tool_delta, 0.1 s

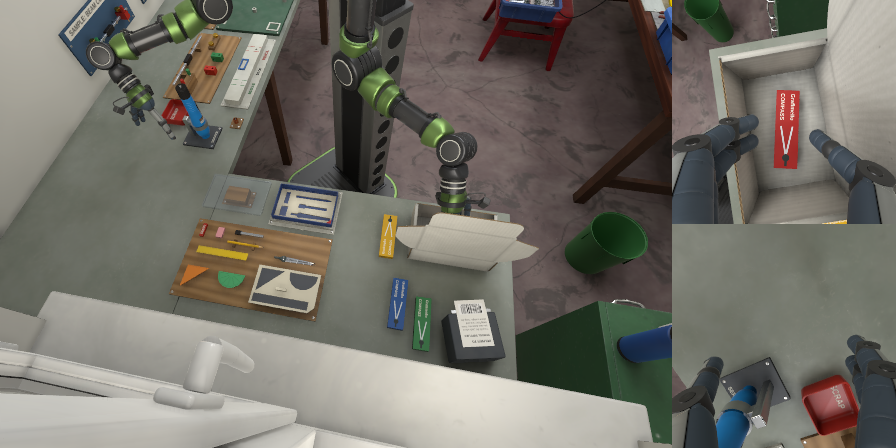R -622 867 820, -4 99 -12, -86 3 50, 126, tips 0 -75 146, 12 74 147, -12 74 147. L 315 864 444, 36 93 -11, -43 6 -90, 53, tips 0 36 146, 12 -35 147, -12 -34 147. Base. Camera 974, -2 89 46, 100 3 0

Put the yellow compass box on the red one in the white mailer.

R500500500 L486491479488500520501t500500500i500500500m500500500 B500500500
